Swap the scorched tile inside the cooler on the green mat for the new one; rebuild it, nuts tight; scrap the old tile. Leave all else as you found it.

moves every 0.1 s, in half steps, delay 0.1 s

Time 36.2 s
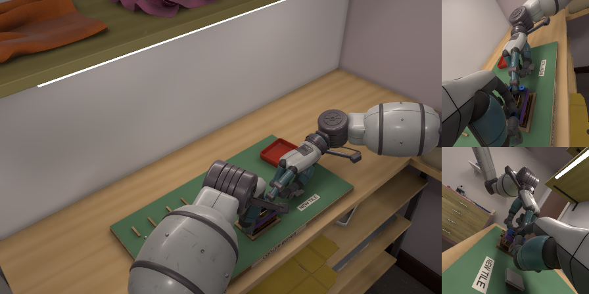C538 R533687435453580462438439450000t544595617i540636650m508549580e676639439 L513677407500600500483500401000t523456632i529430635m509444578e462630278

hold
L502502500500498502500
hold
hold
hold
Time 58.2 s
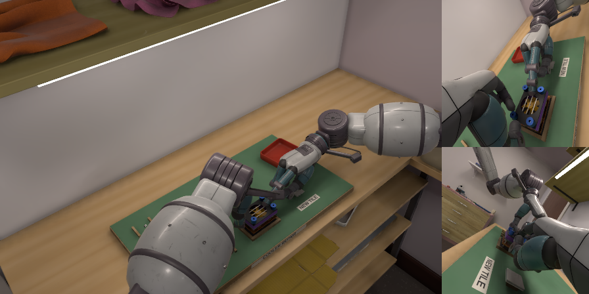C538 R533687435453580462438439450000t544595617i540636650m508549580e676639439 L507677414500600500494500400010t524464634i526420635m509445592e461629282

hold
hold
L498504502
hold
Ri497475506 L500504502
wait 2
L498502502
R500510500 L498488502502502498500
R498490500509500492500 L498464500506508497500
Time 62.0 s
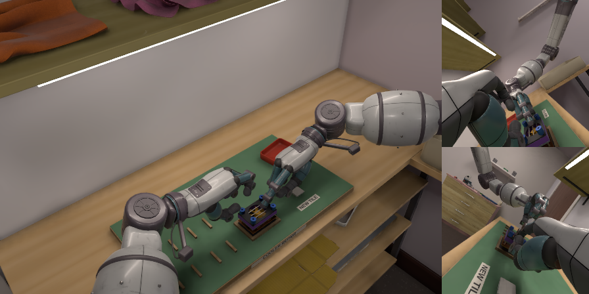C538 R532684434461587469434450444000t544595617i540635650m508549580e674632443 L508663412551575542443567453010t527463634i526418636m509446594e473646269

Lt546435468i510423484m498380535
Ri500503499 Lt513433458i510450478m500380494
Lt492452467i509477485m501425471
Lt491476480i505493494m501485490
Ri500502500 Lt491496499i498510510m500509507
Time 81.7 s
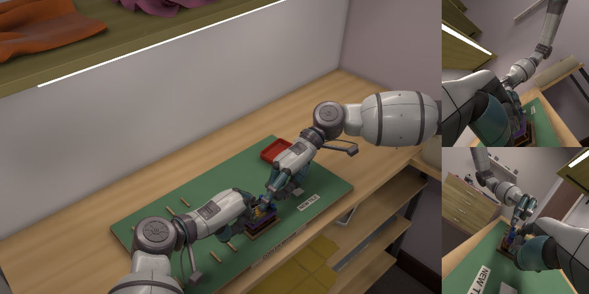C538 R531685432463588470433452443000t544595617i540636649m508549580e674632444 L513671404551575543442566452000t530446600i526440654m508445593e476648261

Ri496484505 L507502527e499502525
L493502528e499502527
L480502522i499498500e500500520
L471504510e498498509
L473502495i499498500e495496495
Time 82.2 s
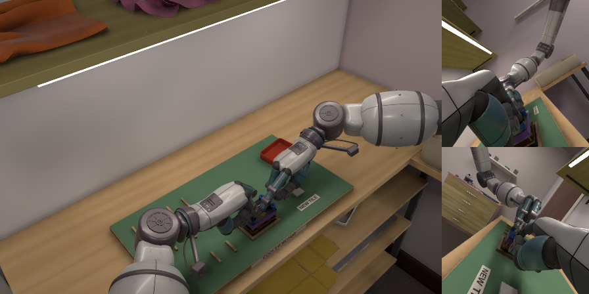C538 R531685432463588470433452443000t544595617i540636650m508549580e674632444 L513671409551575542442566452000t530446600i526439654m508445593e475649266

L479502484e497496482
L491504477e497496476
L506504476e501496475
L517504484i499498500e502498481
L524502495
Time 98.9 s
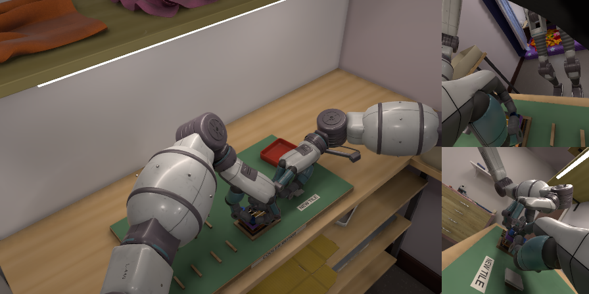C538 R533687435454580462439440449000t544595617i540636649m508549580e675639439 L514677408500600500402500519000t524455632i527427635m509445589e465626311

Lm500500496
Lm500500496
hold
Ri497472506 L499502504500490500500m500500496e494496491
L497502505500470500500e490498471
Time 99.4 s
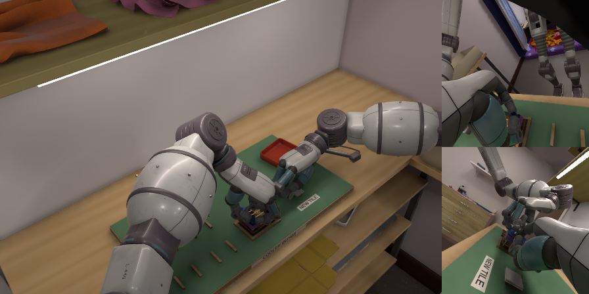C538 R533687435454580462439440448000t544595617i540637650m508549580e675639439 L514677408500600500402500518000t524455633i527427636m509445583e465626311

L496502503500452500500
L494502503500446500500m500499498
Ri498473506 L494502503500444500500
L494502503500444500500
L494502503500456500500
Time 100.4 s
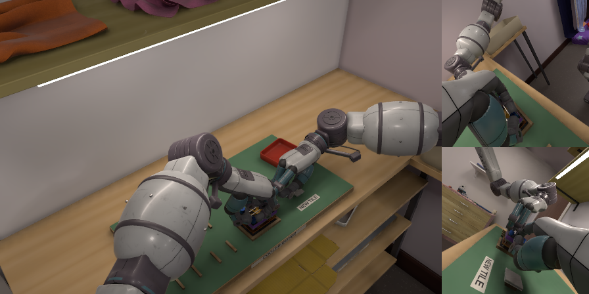C538 R533687435454580462439440449000t544595617i540636650m508549580e675639439 L514677408500600500407500463000t524455632i527427636m509444579e462628295

L495502505498480500500
Ri498474506 L494502503498458500500
L493502503500446502500e491498453
L492502502500446502500e491496455
L492502502500444500500
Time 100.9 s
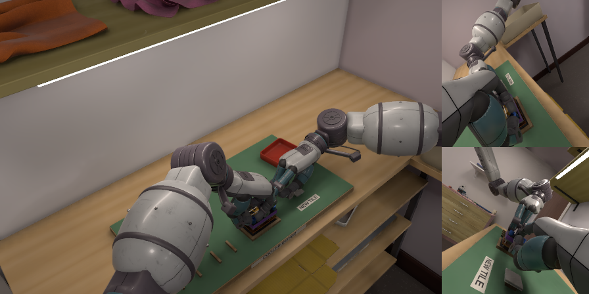C538 R533687435454580462439440449000t544595617i540636650m508549580e675639439 L513677408499600500420499440000t523454632i527428636m509444579e462628289

L494500503500448500500
L494500503502466500500
hold
hold
L494500503500498500500
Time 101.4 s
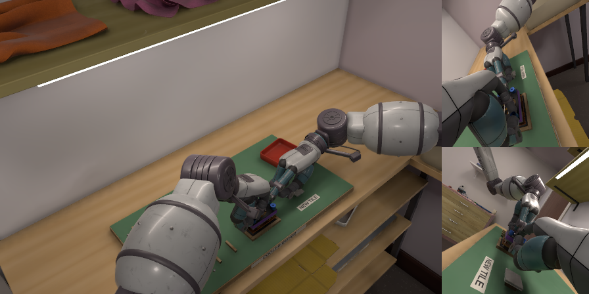C538 R533687435454580462439440449000t544595617i540636650m508549580e675639439 L513677408499600500441500420000t523454632i527428636m509444579e461629282

hold
hold
hold
Ri497474505 L494500503500480500500
L492502502500458500500
L492500502500446500500
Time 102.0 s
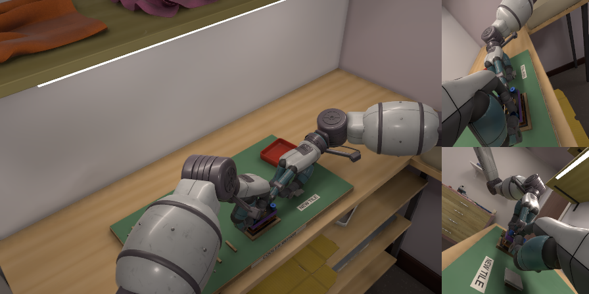C538 R533687435454580462439440449000t544595617i540636650m508549580e675639439 L513677408499600500444500417000t523454632i527428636m509444579e461629281

L492500502500444500500
L494500501500444500500
Ri498474506 L494500499500448500500
L494500501500466500500
hold
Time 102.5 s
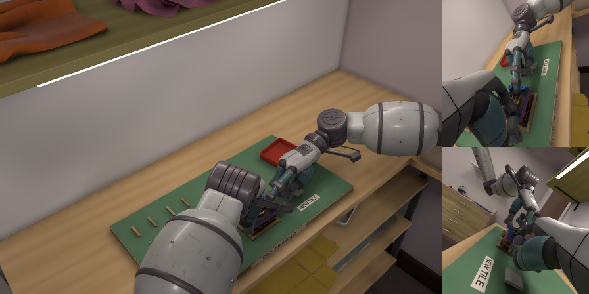C538 R533687435454580462439440449000t544595617i540636649m508549580e675639439 L513677407500600500487500401000t523454632i527428636m509444579e465635277

hold
Ri497473507 Lt504484492
hold
Lt502491496i502510495
Lt500499500i500501500
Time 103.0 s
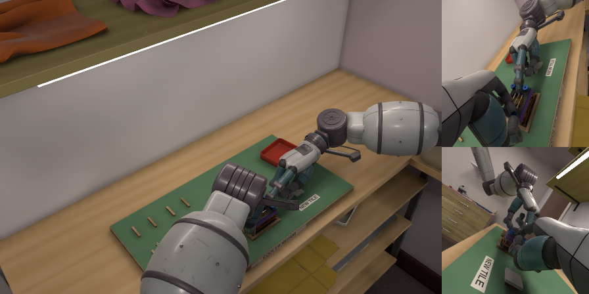C538 R533687435454580462439440448000t544595617i540637649m508549580e675639439 L513677407499600500493500400000t524454632i527428636m509444579e465636277

Lt499500500i500499500
L494502501500498500500t499501500
Li500500499
Lt500501499i500500499
L496502503t499504499i499496499
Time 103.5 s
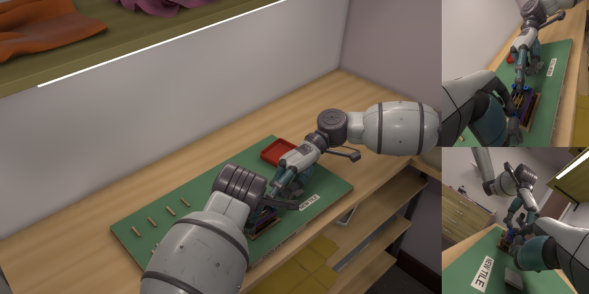C538 R533687435454580462439440448000t544595617i540637649m508549580e675639439 L512677407499600500494500400001t524456633i527426636m509444579e465636277

Lt500508500i499493500m500501506
Li498493500m500500507
Lt500504501i499497500m500500507
Ri498472506 Lt500501501m500500507
Li500501500m500501506
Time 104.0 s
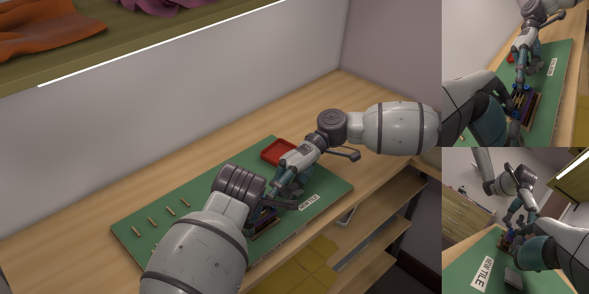C538 R533687435454580462439440448000t544595617i540637650m508549580e675639439 L512677407499600500494500400012t524464633i526419635m509445585e465636277

Lm500501505
Lm500500503
hold
hold
Ri497473506
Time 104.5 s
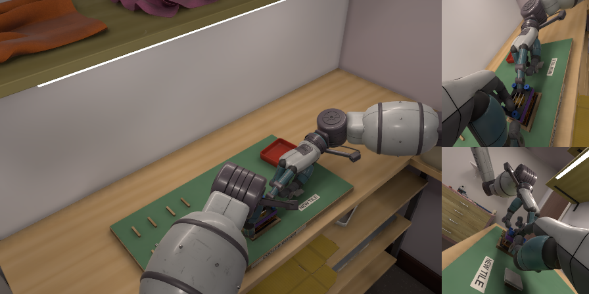C538 R533687435454580462439440449000t544595617i540636650m508549580e675639439 L512677407499600500494500400011t524464633i526420635m509445592e465636277

hold
L498504502
hold
hold
hold
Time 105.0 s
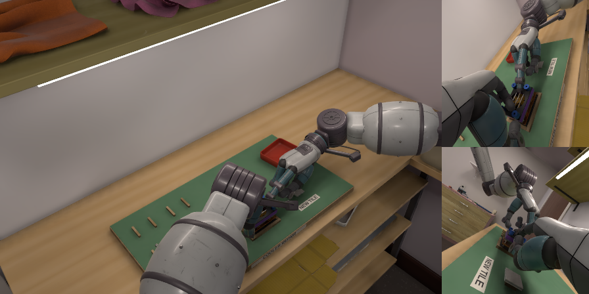C538 R533687435454580462439440449000t544595617i540636650m508549580e675639439 L512677407499600500494500400011t524464633i526420635m509445593e465636277

R500512500 L500478500504506497500
R500500500 L502456498511514494500
R500486500i497474506 L499452494524528487500
R500480498509500492500 L498472490535542481500
R495480495514502487500i497480504 L496486489539546478500
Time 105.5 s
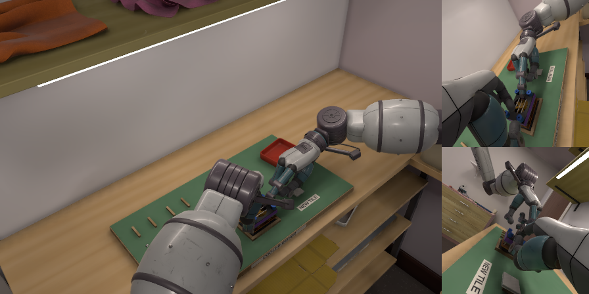C538 R532685435455581462438441448000t544595617i540628652m508549580e676638440 L513670407503600507484508402011t524464633i526420635m509445593e464633272

R490484492519502480500i498483503e494450534 L496488491537544479500
R488492492519502480500i499488502e488450533 L497490494535540479500
R493506497i499493501 L495492497533536479500e513512471
R498520498505500493500i499496500 L496494499533536479500e535556483
R500532498i498499500 L499496496533540479500e562598496
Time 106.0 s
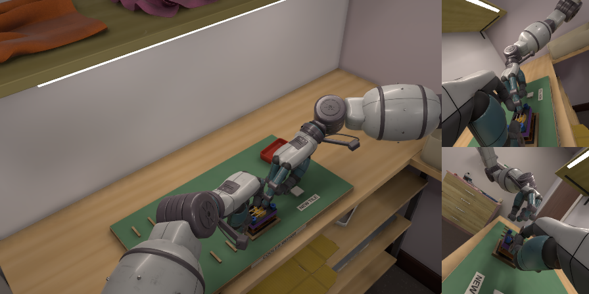C538 R531680433463589472432454443000t544595617i539617655m508549580e675629445 L513666405526591532454541421011t524464633i526420635m509445593e462629259

R500538498i499499500 L499494496539546478500
R500542498i499499500 L497492496537542479500
R497538496i499499501 L496498499522526488500
Ri500501500
Ri500501500
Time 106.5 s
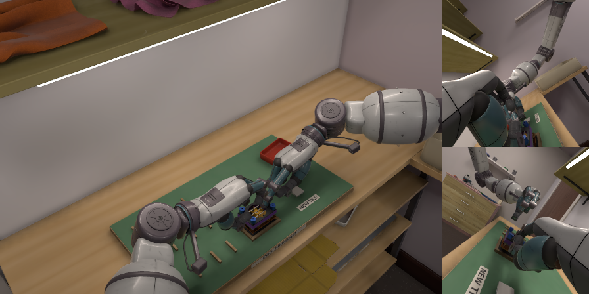C538 R532683434462587469433451444000t544595617i539629651m508549580e675632444 L514663405551575543442566453011t524464633i526420635m509445593e475647262

hold
Ri500499501 L496502501500500498500
hold
Ri500499501 Lt504498501i500497502m500500501
Ri500501500 L498502498t528485503i499481510m499498518
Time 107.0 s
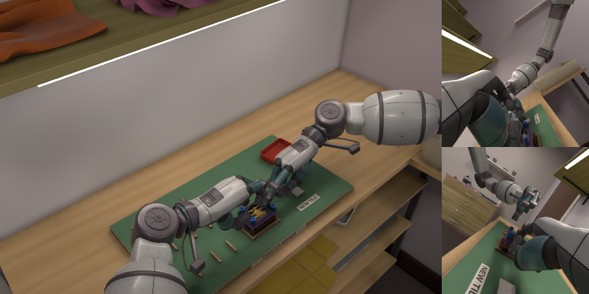C538 R532684434461587469433450445000t544595617i539632650m508549580e675632444 L514663405551575542442567453011t524464633i526420635m509445593e475648262

Lt551464495i500439507m497469553
Ri500501500 Lt556444479i507419491m496407556
Lt534433462i509428475m498370514
Ri500501500 Lt503439458i511461476m501395481
Ri500502500 Lt487461473i507485487
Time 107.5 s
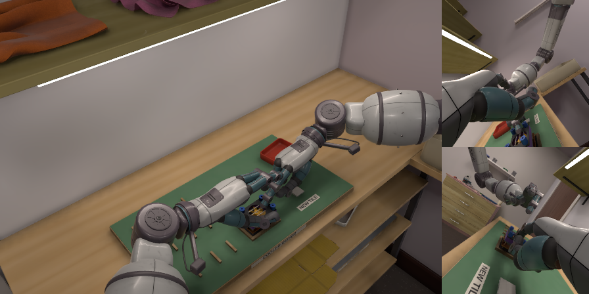C538 R532684434461587469433450444000t544595617i540633650m508549580e675632444 L514663405551575542442567453041t587412618i530339634m505362656e475648262

Lt492484487i503501502m501494494
Ri501502500 Lt495504504i495523520m499526518
Ri501503500 Lt493525515i489561535m499584524
Lt479542517i490596529m501620485
Ri501504500 Lt464554506i495587513m503601451
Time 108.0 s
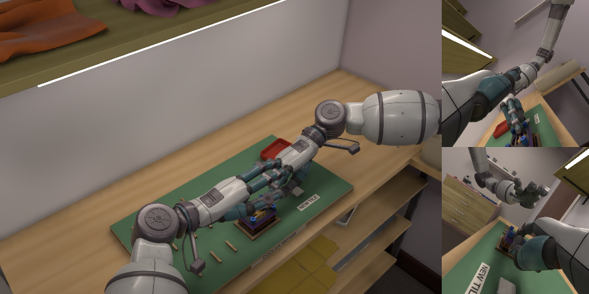C538 R532684434462587469433450444000t544595617i540634650m508549580e675632444 L514663405551575542442566453014t575381599i531348642m505345650e475648262

Ri501504499 Lt463546496m503550446
Ri501503499 Lt475531493i500520497
Ri499497501 Lm500503491
Ri498495502 Lt494503495i500504499m500501493
Ri497495502 L500512502t498502498i501505499
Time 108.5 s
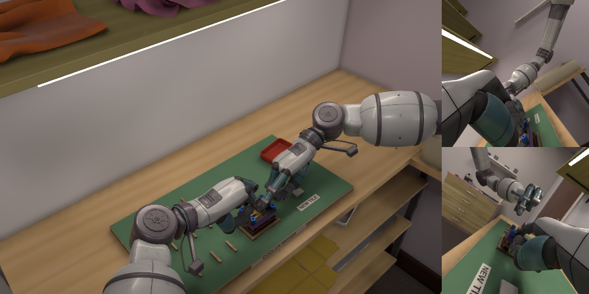C538 R531686433463588470432453443000t544595617i543642647m508549580e674632444 L514663404551575542442567453000t534444604i525433656m508445598e475648262

Ri497494503 L500536500500498500500t498501498i501504499
Ri497492503 L498552500t498501498
Ri497491504 L500546500500498500500i500502499
Ri496490504 L501526506t498500499i500503499
Ri496490504 L505514515t499500499
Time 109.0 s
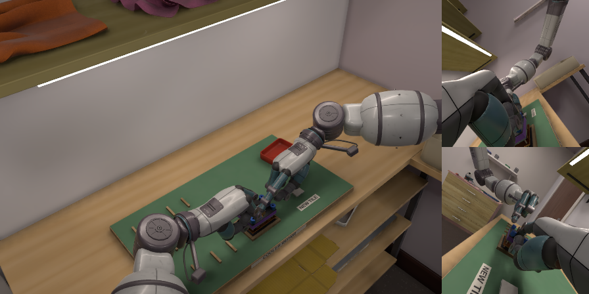C538 R531685433463588471432453443000t544595617i542642647m508549580e674632444 L514670404551574543442567453000t531445601i526438654m508446593e478651261

Ri496489504 L503506524i500502499
L493504528i500502499
Ri497489504 L480504522i500502499
Ri497488505 L472504512
Ri497487505 L471502498
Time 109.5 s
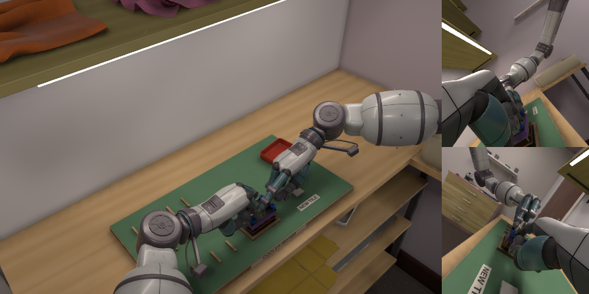C538 R531685433463588471432453443000t544595617i541641648m508549580e674632444 L514672409551575543442567453000t530445600i526439654m508446593e479652266

Ri496486505 L477502484i501505499
Ri496486505 L487504476i501506498
Ri496485505 L501504475i501508498
Ri496484505 L515504481
Ri496484505 L525506491i501505498e498498488
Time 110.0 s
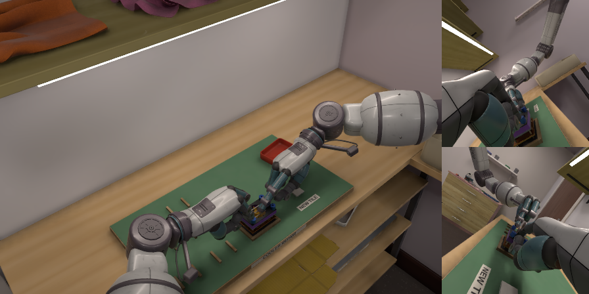C538 R531685433463588471433453443000t544595617i541640648m508549580e674632444 L510671405551574543443567453000t530445600i525437655m508446593e478651263

Ri496484505 L525506505i501506498
Ri496484505 L520506519
Ri496483505 L511508524i501504499
L495508527
L482508522
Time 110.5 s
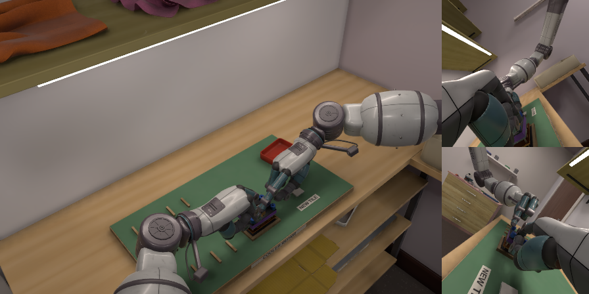C538 R531685432463588470433453443000t544595617i540638649m508549580e674632444 L515671406551574543442567453000t530446600i526442653m508446593e478652263

R499516504505502495500i496483505 L474508513i500503499
L471508499
Ri496482506 L477506488
L488506478i501506498
L504506477i501507498
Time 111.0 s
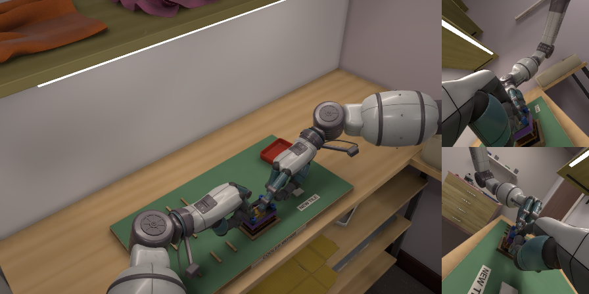C538 R531685432463588471433452443000t544595617i540638649m508549580e674632444 L510671408551574543443567453000t530446600i525438654m508446593e478652265

Ri496481506 L515506481
L523506491i501508497
L524506506e500498500
R499516504i496481505 L518506519i501505498
L509508527i501505498
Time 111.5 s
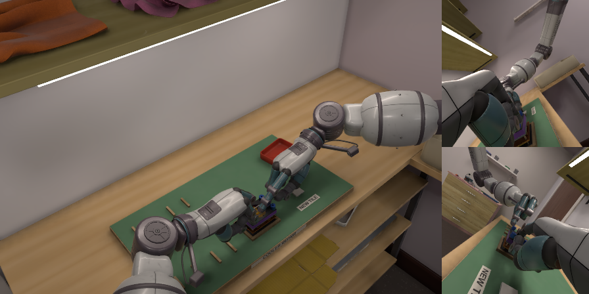C538 R531685432463588470433452443000t544595617i540637650m508549580e674632444 L513671404551574543443567453000t530446600i526444652m508446593e478651261

L498510529
L485510525i500501500
L472512516i500501500
L470510502i500501500
L478510490i500501499
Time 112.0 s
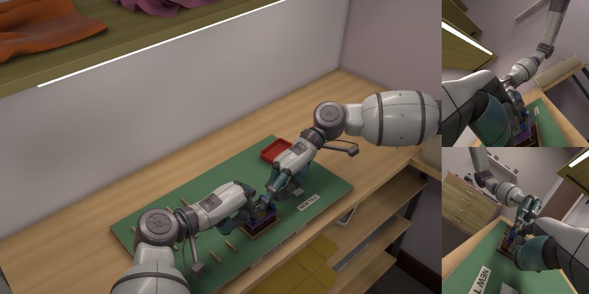C538 R531685432463588470433452443000t544595617i540636650m508549580e674632444 L512671408551574543442567453000t530446600i526442653m508446593e478652266

L488508482i500502499
L504506477
L515506481
L523506491
L521506502i501506498
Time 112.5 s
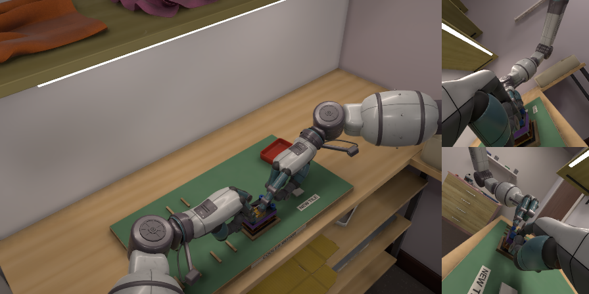C538 R531685432463588470433452443000t544595617i540636650m508549580e674632444 L511671404551574543442567453000t530445600i525438654m508446593e478651262

Li501506498
L505506503i501506498
Li501507497
Li501507497
L499504504
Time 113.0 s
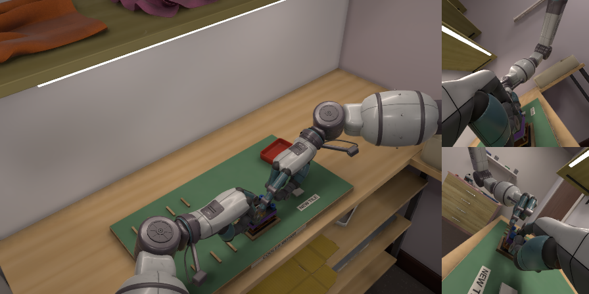C538 R531685432463588470433452443000t544595617i540636650m508549580e674632444 L514671404551575543442567453000t530445600i526444652m508446593e479652261

L500502512e494496509
L502502522
L498502529
L486504531
L475508527i499496502
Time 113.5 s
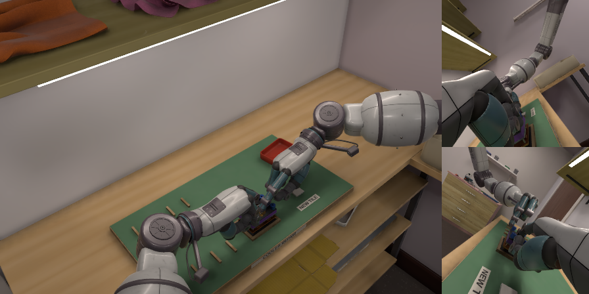C538 R531684432463588471433452443000t544595617i539636650m508549580e674632444 L515671406551575543442567453000t530446600i528453648m508446593e478652263

L467512519i499495503
L465514509i499495502
Ri501483505 L469516500i499497501
Ri501482505 L484514493i500500499
Ri502481506 L496510491i500504499
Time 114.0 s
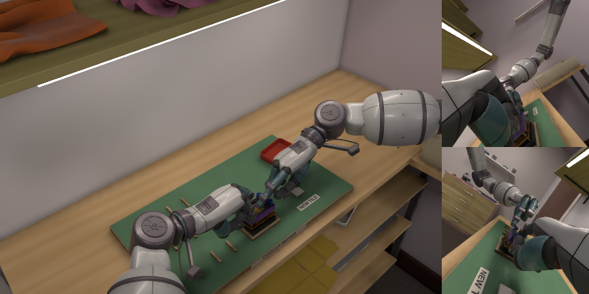C538 R531684433462588470432452445000t544595617i535638649m508549580e674632444 L512670406552574542443567453000t530446600i527442653m508446593e478651264

Ri502480506 L506506497i500505498
Ri500480506 L517502505i500503499
Ri498481505 L523502514i500500499
L521500526i499499500e500502520
Ri496483504 L507502533t500497499i499496501
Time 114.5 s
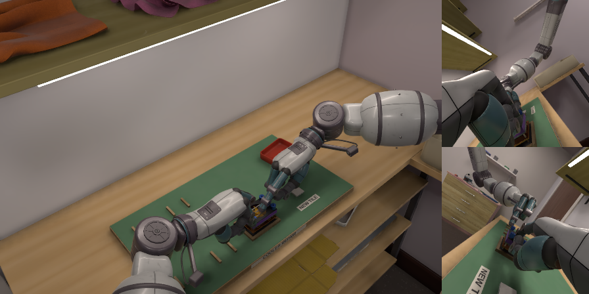C538 R530684432462588470433452444000t544595617i542635650m508549580e674632444 L513671404551575543442566452000t529449601i527448651m508446593e478652261

L488502535i499496501
Ri497484504 L474504523t500498500i499496501
Ri499483505 L466504513t500498500i500499500
L463506497t500498499i500501499
L476504480
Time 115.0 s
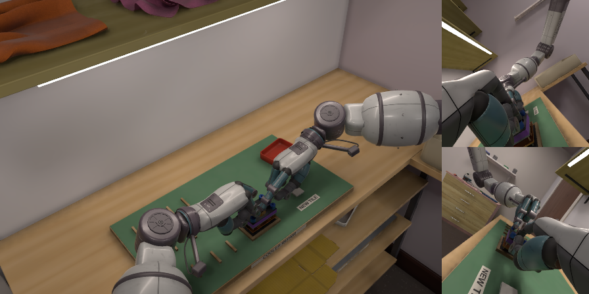C538 R531685433463588470432452444000t544595617i541636649m508549580e674632444 L513671409551575543442567453000t529447601i526439654m508446593e478652266

L495506473i500502499
Ri495482506 L511504475
L522504488
Ri495483505 L526506499
L523506514i499499500
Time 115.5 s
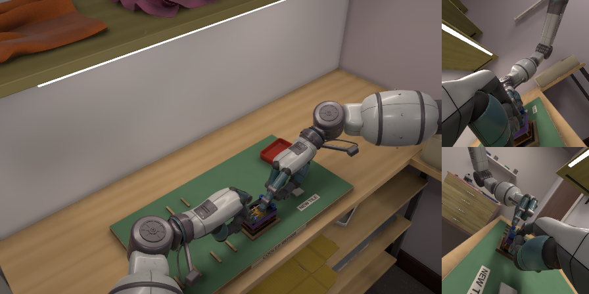C538 R531685432462588470433452444000t544595617i541635650m508549580e674632444 L511671404551575543442567453000t529447600i526442653m508446593e478651261

L517506525
Ri495484504 L502504530e497500525
L488506531i499498501
Ri496485504 L475506519i499497501
L471506506
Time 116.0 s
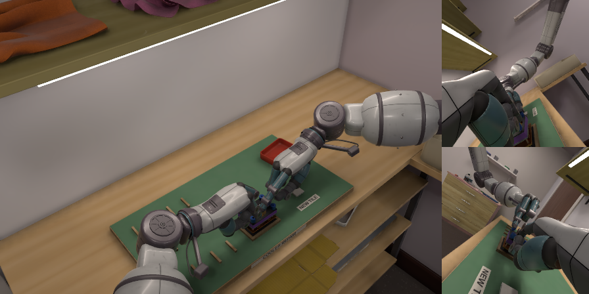C538 R531685432462588470433452443000t544595617i540635650m508549580e674632444 L514671408551575543442567453000t529447600i526440654m508446593e478652265

Ri496484505 L473504489i500501500
L482504479i500503499
L497504476i500504499
L512504479
L524504487i500504498
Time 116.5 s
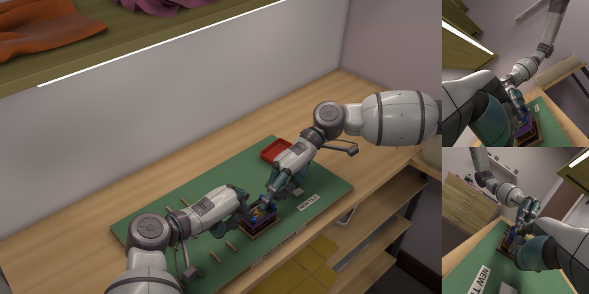C538 R531685432463588470433452443000t544595617i540636650m508549580e674632444 L509671406551575543443567453000t529445600i525438654m508446593e478651263

L526504497i500503499
L519494504
L509480506
L501476504
Ri495484505 L498480502i500499500e488488500
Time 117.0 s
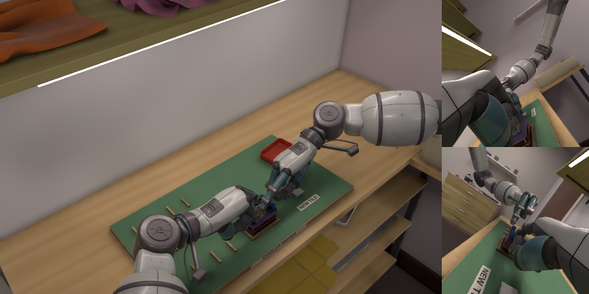C538 R531685432463588470433452443000t544595617i540636650m508549580e674632444 L514669404551575543442566453000t529446600i526441653m508446593e478651261

L498490500
L498496502
hold
Ri496483505
hold
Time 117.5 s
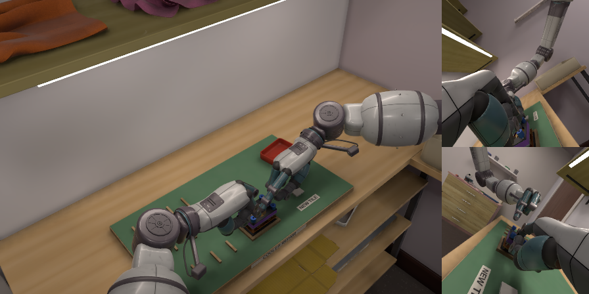C538 R531685432463588470433452443000t544595617i540636650m508549580e674632444 L514666404551575543442567453000t529446600i526441653m508446593e476649261

R499504504 L485500497496500503500
R499482504 L455494488490500510500
R505454505505502495500 L427486480483500520500
R520430506502502498500e527456515 L413482472480500524500
R534416508498500502500i500502499e541454512 L428484475481500520500
R542414506497498505500i503510497e546458507 L460490485490500512500
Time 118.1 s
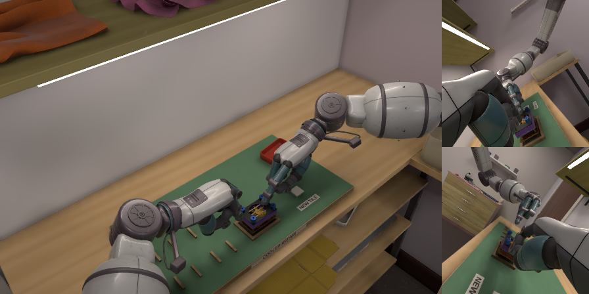C538 R532677433464589472432454443000t544595617i536620654m508549580e677627446 L502664401542583536436555447000t529446600i526441653m508446593e470640260

R535432503495498505500i503512497 Li500499501
R519462502i503511497 L500502500
hold
hold
Li500501500
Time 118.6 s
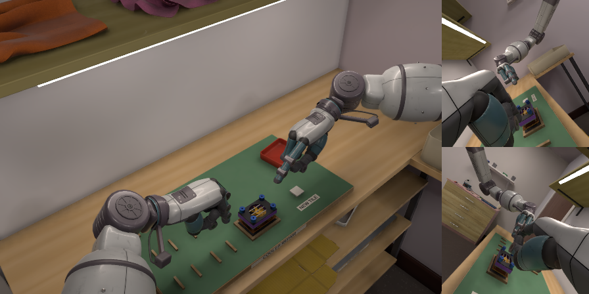C538 R539663434461587469434451444000t544595617i540635650m508549580e684621447 L497663398538587532433549445000t529445600i526440654m508446593e467636259

R500500500
Li500501500
L502500500
R502502500 L502500498
hold
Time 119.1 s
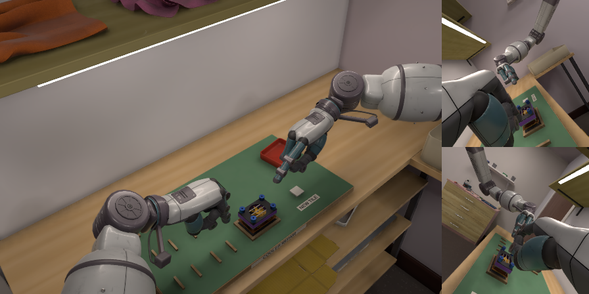C538 R539663434461587469434450444000t544595617i540636650m508549580e684621447 L497663398538587532433549445000t529445600i526440654m508446593e467636259

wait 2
Rt500499502i499500500
Rt499484518i495499501m500501502
Rt493453535i489497502m501502506
Rt485421536i486495503m501501507
Rt482411519i489495502m501503509
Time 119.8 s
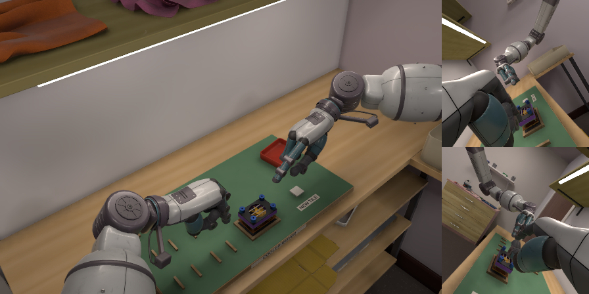C538 R539663434461587469434450444000t543580634i535635651m508550582e684621447 L497663398538587532433549445000t529445600i526440654m508446593e467636259

Rt484438504i492496501m500504508
Rt490464495m500503505
Rt495484496
hold
R493502497503508493500t499504500i500497501
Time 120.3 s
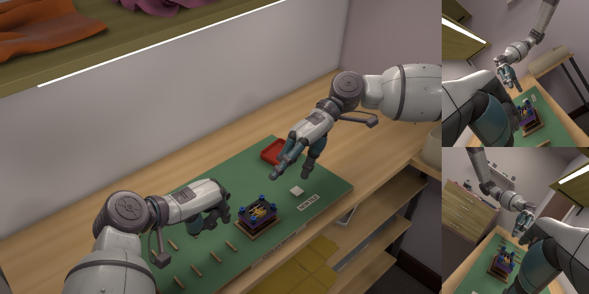C538 R539663434461587469434450444082t522490653i522630653m508554593e684621447 L497663398538587532433549445000t529445600i526440654m508446593e467636259

R478504490506526480500t499510501i499494502
R466502484509542472500t499513501i499491502
R464502481509546472500t500512500i500490501 L500500500
R466500482510542476500t500511500i500489500
R468502484508540476500t500511500i500490500
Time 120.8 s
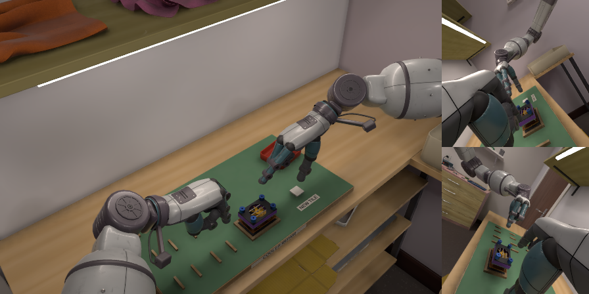C538 R534664432470594481416465459066t521500653i521620655m508554593e683614450 L497663398538587532433549445000t529445600i526440654m508446593e467636259

R468502484508540476500t500510498i500490500e462496512
R466504484510540476500t501511491i500490498e451536499
R462502483511544473500t502512483i500490492e433558493
R456506482512552467500t502509482i501490487e408556498
R457502486511548471500t502507488i503491484
